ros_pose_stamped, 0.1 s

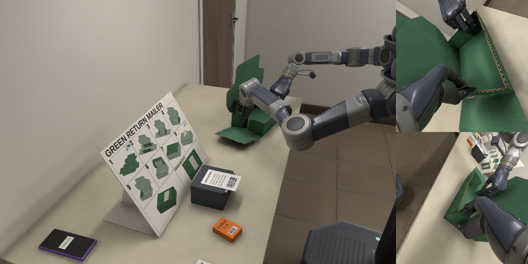R 508 -170 42, 16 -2 -99, 14 99 1, 3, tips 16 39 122, 22 57 124, 4 57 123, -10 42 57, -22 42 51. L 610 32 44, 25 4 -97, -18 98 -1, 0, tips 17 -39 124, 24 -51 126, 7 -51 125, -10 -43 56, -22 -42 51. Base. Camera 202 1237 742, 40 -76 -51, -89 -46 -2
right_pose: {position: {x: 0.5083, y: -0.1695, z: 0.0423}, orientation: {x: 0.070, y: 0.994, z: -0.003, w: 0.081}}
right_gripper: {position: 0.0031}
right_thumb: {thumb_x: 0.0159, thumb_y: 0.0388, thumb_z: 0.1221}
right_index: {index_x: 0.0218, index_y: 0.0570, index_z: 0.1236}
right_middle: {middle_x: 0.0045, middle_y: 0.0567, middle_z: 0.1231}
right_ring: {ring_x: -0.0102, ring_y: 0.0417, ring_z: 0.0566}
right_little: {little_x: -0.0218, little_y: 0.0416, little_z: 0.0511}
left_pose: {position: {x: 0.6103, y: 0.0317, z: 0.0440}, orientation: {x: -0.092, y: 0.988, z: 0.007, w: 0.125}}
left_gripper: {position: 0.0000}
left_thumb: {thumb_x: 0.0165, thumb_y: -0.0391, thumb_z: 0.1239}
left_index: {index_x: 0.0239, index_y: -0.0505, index_z: 0.1256}
left_middle: {middle_x: 0.0075, middle_y: -0.0505, middle_z: 0.1247}
left_ring: {ring_x: -0.0103, ring_y: -0.0428, ring_z: 0.0562}
left_little: {little_x: -0.0220, little_y: -0.0415, little_z: 0.0511}
base: {forward: 0.0000, left: 0.0000, turn_left: 0.000}

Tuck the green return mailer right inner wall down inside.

right_pose: {position: {x: 0.5085, y: -0.1689, z: 0.0298}, orientation: {x: 0.070, y: 0.994, z: -0.004, w: 0.079}}
right_gripper: {position: 0.0000}
right_thumb: {thumb_x: 0.0197, thumb_y: 0.0693, thumb_z: 0.1057}
right_index: {index_x: 0.0204, index_y: 0.0436, index_z: 0.1180}
right_middle: {middle_x: 0.0049, middle_y: 0.0435, middle_z: 0.1166}
right_ring: {ring_x: -0.0101, ring_y: 0.0434, ring_z: 0.0557}
right_little: {little_x: -0.0213, little_y: 0.0413, little_z: 0.0511}
left_pose: {position: {x: 0.6092, y: 0.0320, z: 0.0356}, orientation: {x: -0.090, y: 0.989, z: 0.010, w: 0.120}}
left_thumb: {thumb_x: 0.0245, thumb_y: -0.0782, thumb_z: 0.1009}
left_index: {index_x: 0.0174, index_y: -0.0300, index_z: 0.1151}
left_middle: {middle_x: 0.0044, middle_y: -0.0366, middle_z: 0.1167}
left_ring: {ring_x: -0.0100, ring_y: -0.0430, ring_z: 0.0561}
left_little: {little_x: -0.0213, little_y: -0.0407, little_z: 0.0520}
base: {forward: -0.0001, left: -0.0001, turn_left: 0.000}
